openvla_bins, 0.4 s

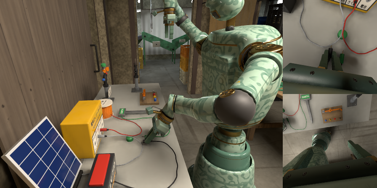R 168 -353 1048, 4 93 37, -9 -36 93, 110. L 29 205 773, -54 78 31, -1 -37 93, 13. Base. Camera 499, -4 -93 -37

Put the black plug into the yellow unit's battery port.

128 128 128 128 128 128 255 94 90 140 128 128 128 0 128 128 128
